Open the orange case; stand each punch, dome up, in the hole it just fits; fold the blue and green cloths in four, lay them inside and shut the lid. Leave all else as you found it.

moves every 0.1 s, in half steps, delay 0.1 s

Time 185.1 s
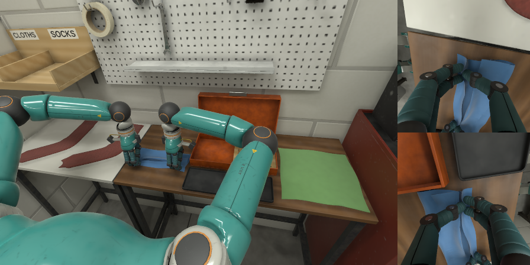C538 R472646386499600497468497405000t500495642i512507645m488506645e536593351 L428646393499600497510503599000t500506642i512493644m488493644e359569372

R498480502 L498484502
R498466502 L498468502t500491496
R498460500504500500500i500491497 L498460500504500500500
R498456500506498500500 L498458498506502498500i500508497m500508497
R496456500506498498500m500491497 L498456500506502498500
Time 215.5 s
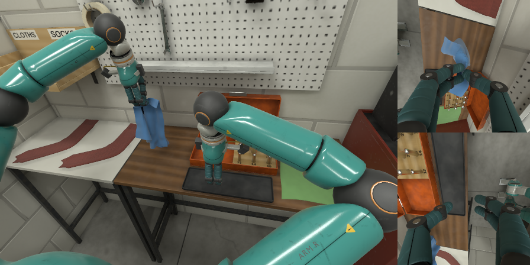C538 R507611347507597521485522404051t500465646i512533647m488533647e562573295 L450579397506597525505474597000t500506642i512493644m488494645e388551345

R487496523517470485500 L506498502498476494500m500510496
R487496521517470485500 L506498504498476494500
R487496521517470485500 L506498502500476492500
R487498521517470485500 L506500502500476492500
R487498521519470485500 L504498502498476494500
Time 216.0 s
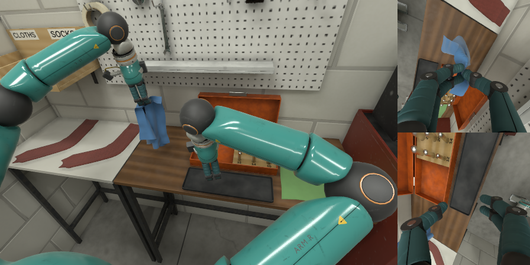C538 R504610354512591539517537409059t500461646i512537647m488538647e561574298 L452579397507597525481476595000t500506642i512493644m488494645e390550345

R487498519519470487500 L506498502498476494500
R487498519517470485500 L506498502498476492500
R487498519517470485500e502500496 L504498502498476492500i500510496
R485500517517470485500e504498492 L504498502498476494500
R487498515517472485500 L506498500498476494500
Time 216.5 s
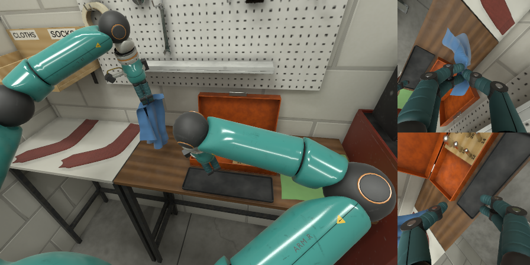C538 R500609360510581557547547425060t500461646i512538647m488538647e561574297 L453578398507597524459481589000t500506642i512493645m488494645e392550344

R487498515517472485500 L506500502498476494500i500511496
R485500515517470487500 L504500504500476494500
R485500515517470487500 L504498502500476492500t500487494m500510495
R485500513517470485500 L506498500498476492500
R484500511517470485500 L506498502498476494500i500511495
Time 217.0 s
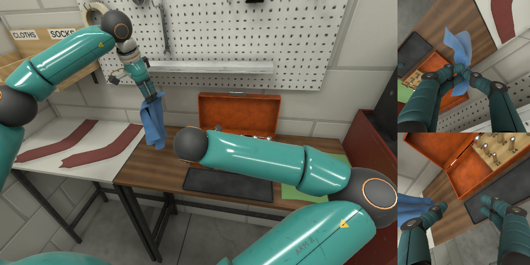C538 R496609364503570572572549450060t500461646i512538647m488538647e563576295 L455578398508597525438485577000t500506643i512494645m488494645e394550344

R486500511517470485500 L506500502498476494500m500511495
R486500511517470485500 L506498502498476492500t500487493
R482500511517470485500 L504498502498476492500
R482500511517470487500 L504498502498476494500
R484500509517470487500 L506500502498476494500
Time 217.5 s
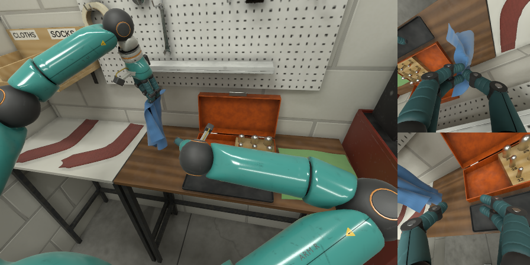C538 R491608368490558581588542481060t500461646i512538647m488538647e566579291 L456578398508597524421492561000t500506643i512494645m488494645e397551343

R484500507519470485500 L506500502498476494500
R484500507519470485500 L506498502500476494500
R482502507517470485500 L504498502500476494500
R482502507517470485500 L504498502498474492500
R482502507517470487500 L506498502498476492500
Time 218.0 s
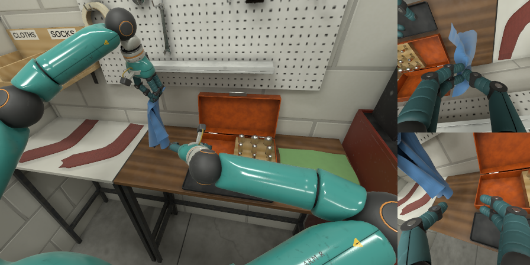C538 R486608370475547585595531510060t500461646i512538647m488538647e568581287 L458577399508597524410496543000t500506643i512494645m488494645e398551343

R484502505517470487500 L506498502498476494500
R484500503517470485500 L506500502498478494500
R482500503517470485500 L506500502500484494500
R480500505517470485500 L504498502500492498500
R480502503517470485500 L504498502
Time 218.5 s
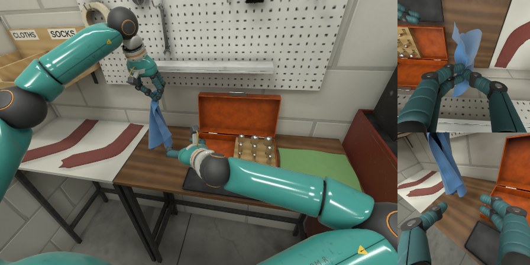C538 R480608371455538581589511544060t500461646i512538647m488538647e569583284 L459577399509597525403503523000t500506643i512494645m488495645e401551342

R482502501515474487500 L506498502
R490500500510484494500 L504500502500500500500
R496500500504494498500
hold
hold
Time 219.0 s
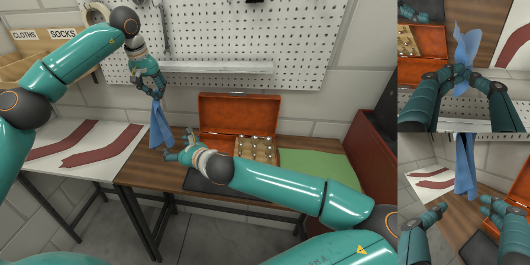C538 R477608371446534577582500558060t500461646i512538647m488538647e569584283 L460577400509597524403503522000t500506643i512494645m488495645e403551342

hold
hold
hold
hold
hold
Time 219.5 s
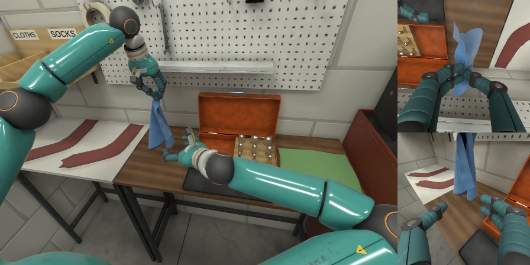C538 R477608371446534577582500558060t500461646i512538647m488538647e569584283 L460577400509597524403503523000t500506643i512494645m488495645e403551342

hold
hold
hold
hold
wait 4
R498498504t500501500i500499500m500499500
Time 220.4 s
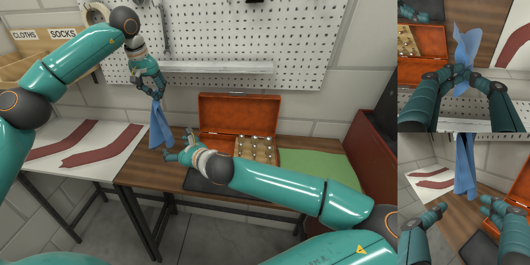C538 R477608371446534577582500558060t500461646i512538647m488538647e569584283 L460577400509597524403503523000t500506643i512494645m488495645e403551342

R485490525500506500500t500503500i500498500m500498500
R472484547502514500500t500507499i500495499m500495499
R466486552502518502500t500501500i500499500m500499500
R472490545502518502500t500507499i500494499m500494499e471514569
R478494537504518502500t500503500i500497500m500497500e471510559
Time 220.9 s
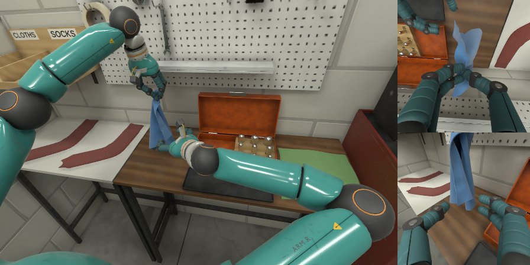C538 R472606381453533582587500549053t500465645i512535646m488535646e565587296 L460577400508597524403503522000t500506643i512494645m488495645e403551342

R483500531504516502500t500504500
R487504523502512500500t500509498i500493499m500493499
R493504516500506500500t500501500i500499500m500499500 L500500500
R496502508t500507498i500494499m500494499
Rt500498501i500499501m500499501
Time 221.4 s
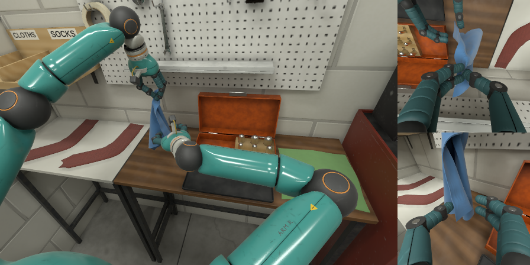C538 R468606388462531587592500540039t500473644i512529646m488529646e559589308 L460577400509597524403503523000t500506643i512494645m488495645e403551342

Rt500504500i500497500m500497500
Rt500500502i500499501m500499501
Rt500503501i500496500m500496500
Rt500503501
Rt500505500i500495500m500496500
Rt500505500i500496500m500496500
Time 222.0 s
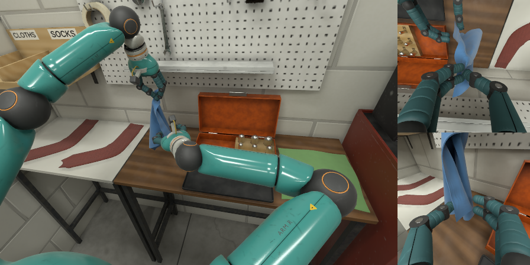C538 R468606388462531587592500540029t500477646i512523646m488524646e559589308 L460577400509597524403503523000t500506643i512494645m488495645e403551342

Rt500505500i500496500m500496500
Rt500505500i500496500m500496500
Rt500505500i500496500m500496500
Rt500505500i500496500m500496500
Rt500505500i500496500m500496500
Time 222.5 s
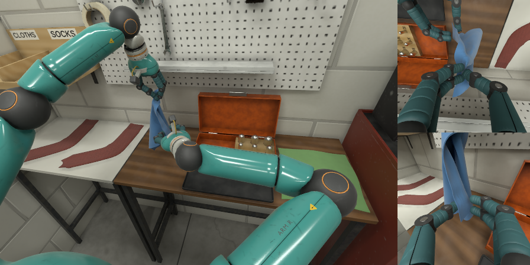C538 R468606388462531587592500540016t500485646i512518646m488518646e559589308 L460577400509597524403503523000t500506643i512494645m488495645e403551342

Rt500505500i500496500m500496500
Rt500505500i500496500m500496500
Rt500505500i500496500m500496500
Rt500505500i500496500m500496500
Rt500505500i500496500m500496500
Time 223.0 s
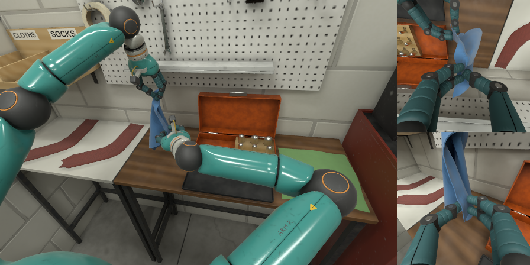C538 R468606388462531587592500540003t500492646i512512646m488512646e559589308 L460577400509597524403503523000t500506643i512494645m488495645e403551342

Rt500505500i500496500m500496500
Rt500505500i500495500m500496500
Ri500495500m500495500
Rt500502499i500494500m500494500
Ri500493499m500494499
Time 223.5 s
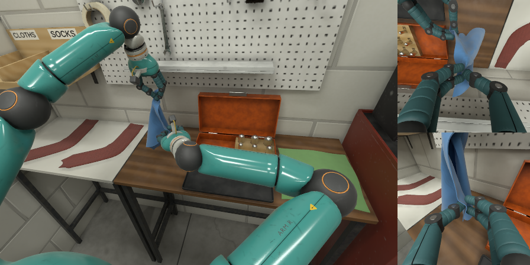C538 R468606388462531587592500540000t500495647i512509648m488510647e559589308 L460577400509597524403503523000t500506643i512494645m488495645e403551342

Ri500492499m500493499
Ri500492499m500492499
hold
Rt500511495i500492496m500493496
Rt500520491i500486493m500487493
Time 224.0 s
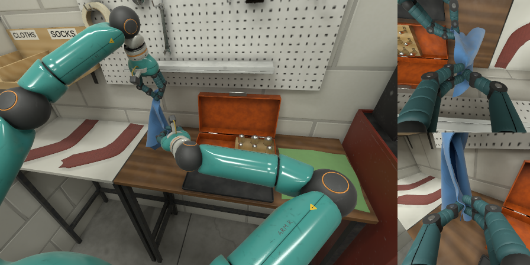C538 R468606388462531587592500540000t500491647i512505649m488505648e559589308 L460577400509597524403503523000t500506643i512494645m488495645e403551342

Rt500525487i500482490m500483491
Rt500524487
hold
hold
hold
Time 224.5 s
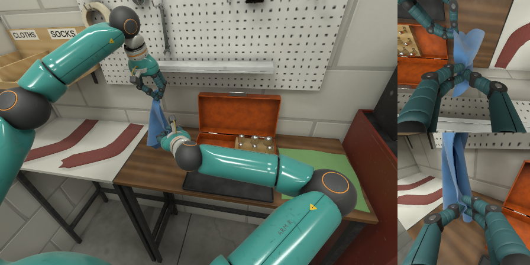C538 R468606388462531587592500540000t500494647i512504648m488506647e559589308 L460577400509597524403503523000t500506643i512494645m488495645e403551342

hold
hold
hold
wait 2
R498500490490504502500
R495502480480506507500 L502500500
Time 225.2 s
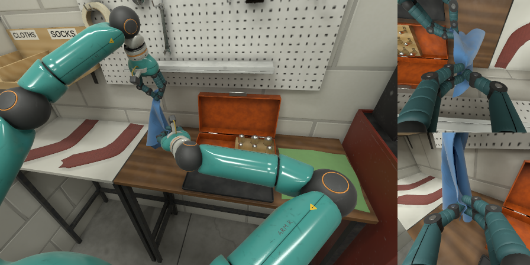C538 R468606388462532587592501539000t500494647i512504648m488506647e559589308 L460577400509597524403503523000t500506643i512494645m488495645e403551342

R493500476476506507500 L502500500498500500500
R493498476474506507500 L502502500
R491496474474504507500
R491496474476504507500 L502502500
R491494474476506507500 L504502498498500500500
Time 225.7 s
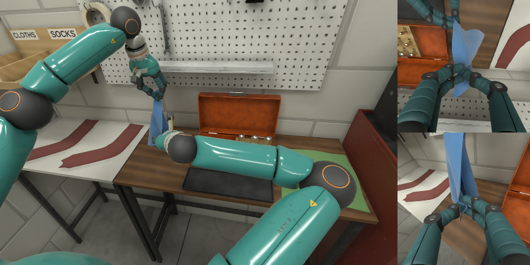C538 R466606381464548580593516533000t500494647i512504648m488505647e557584309 L461577400508597523403503523000t500506643i512494645m488495645e404552342

R491492476474506507500 L504504498
R491490476474506507500e492474502 L502504500
R491490476476506507500 L500504500
R491488474476506507500 L502504500
R491486476474506507500 L504506500498500500500
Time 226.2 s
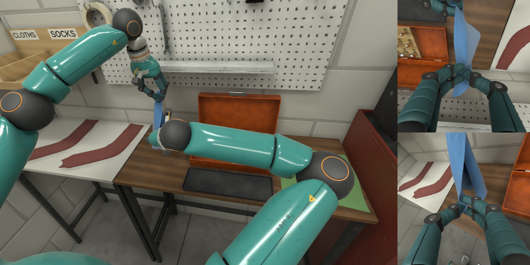C538 R463603373464564568593530521000t500494647i512504648m488505647e554578310 L462578399508597522403503523000t500506643i512494645m488495645e405552342

R491486476474506507500 L504506500
R491484478476504507500 L502506500
R491482478476504507500 L502506500500500502500
R491480478476506507500 L502506500
R491478478476506507500 L502506500498500500500
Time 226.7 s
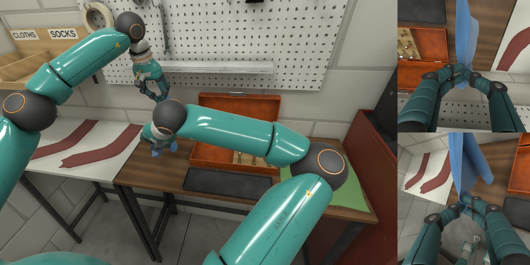C538 R461598367462575554591541508000t500494647i512505648m488505647e551574312 L463581399507597521403502523000t500506643i512494645m488495645e406553342

R491478480474506507500 L502506502
R491476482474504507500 L502508502
R491474484474504507500 L502510502
R493472484476506507500 L502510502500498500500
R493470486476506507500 L502510502
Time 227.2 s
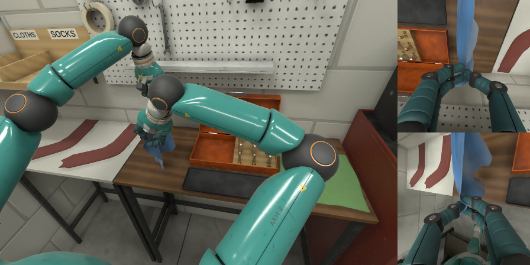C538 R459591362458583538588547493000t500494647i512505648m488504647e547571314 L463583398508598520403503522000t500506643i512494645m488495645e405554343

R493470488482504505500e488482503 L502512502
R493470488488502505500 L502512504500500500500
R496480490494500502500
L500502506500500500500
L500502506
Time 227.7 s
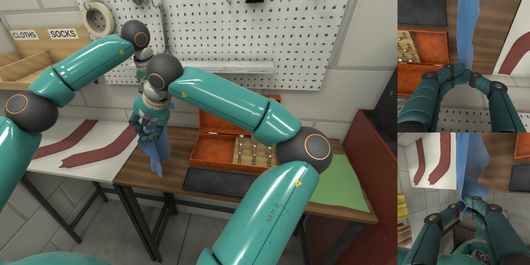C538 R458586360456585530586549486000t500494647i512505648m488504647e545568315 L464585398507598519403503523000t500506643i512494645m488494645e405555344

hold
hold
hold
hold
hold
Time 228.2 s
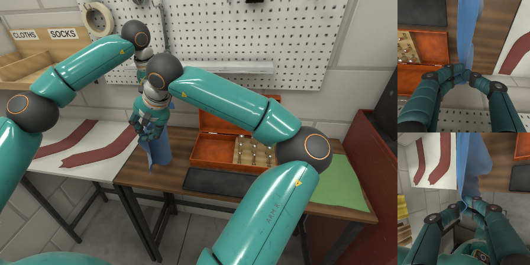C538 R458586360456585530586549486000t500494647i512505648m488504647e545568315 L464585398507598519403503523000t500506643i512494645m488494645e405555344

hold
hold
hold
hold
hold
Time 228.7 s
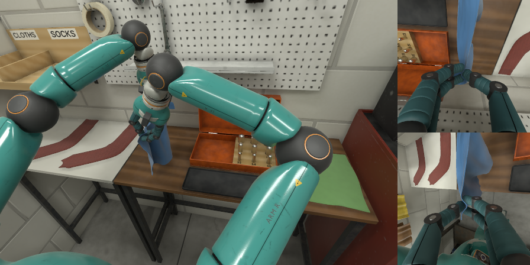C538 R458586360456585530586549486000t500494647i512505648m488504647e545568315 L464585398507598519403503523000t500506643i512494645m488494645e405555344

hold
hold
hold
hold
hold
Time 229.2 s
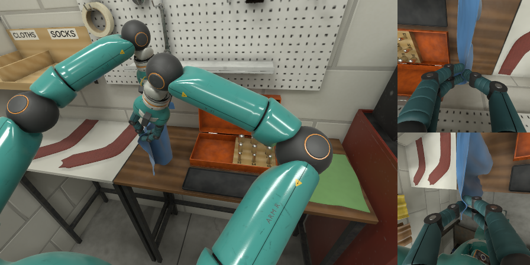C538 R458586360456585530586549486000t500494647i512505648m488504647e545568315 L464585398507598519403503523000t500506643i512494645m488494645e405555344

hold
hold
hold
hold
hold
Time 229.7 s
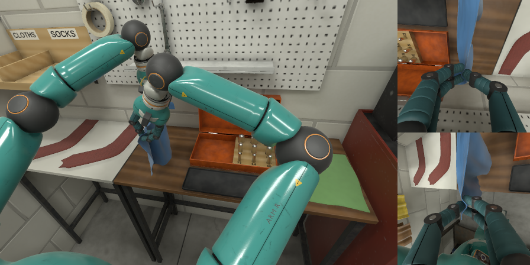C538 R458586360456585530586549486000t500494647i512505648m488504647e545568315 L464585398507598519403503523000t500506643i512494645m488494645e405555344

hold
hold
hold
hold
hold
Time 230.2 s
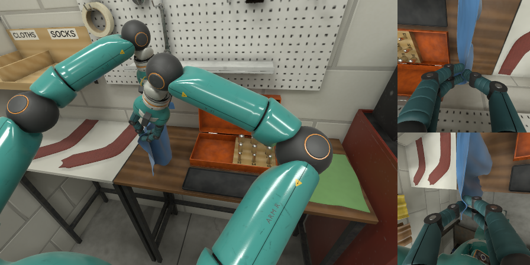C538 R458586360456585530586549486000t500494647i512505648m488504647e545568315 L464585398507598519403503523000t500506643i512494645m488494645e405555344

hold
hold
hold
hold
hold
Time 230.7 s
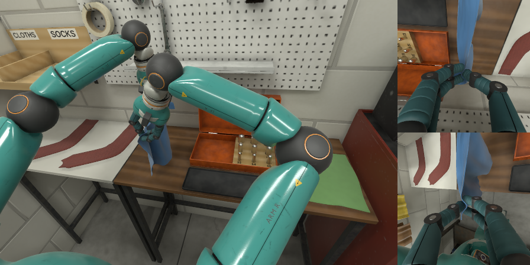C538 R458586360456585530586549486000t500494647i512505648m488504647e545568315 L464585398507598519403503523000t500506643i512494645m488494645e405555344

hold
hold
R496514496 L496516500
R492528494 L492530494
R484534493 L482534495
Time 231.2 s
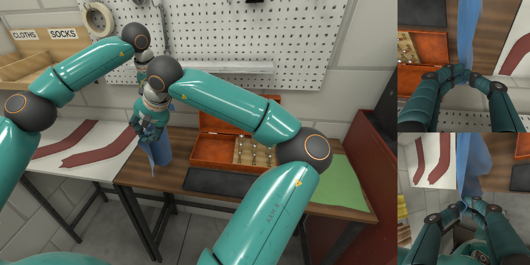C538 R457589360456585530586549486000t500494647i512505648m488504647e545569315 L463588397507598519403503522000t500506643i512494645m488494645e401555345

R476532493 L474534497
R466532496 L464534500
R456534496 L456534502e442496511
R452536500 L450536506e440498509
R450536504 L448536508e442506511
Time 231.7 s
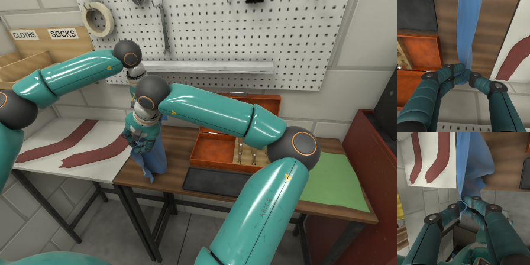C538 R448598360457585530586549486000t500494647i512505648m488504647e541571321 L454597396507598520403503522000t500506643i512494645m488494645e385555348

R448538506 L449540512e445514513
R448538506 L449540512
R448540506 L449542512
R448542506 L450542510
R450542506 L450542510
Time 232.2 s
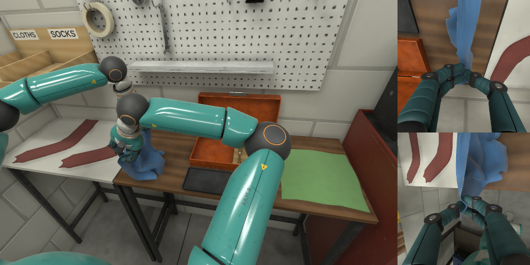C538 R434608362457585530586549486000t500494647i512505648m488504647e531573329 L440608398507598519403503522000t500506643i512494645m488494645e371559351

R452542504 L453542512
R458542504 L458542510
R462538504 L462540510
R470536501e477510513 L470538509
R478532501e484508509 L478532507
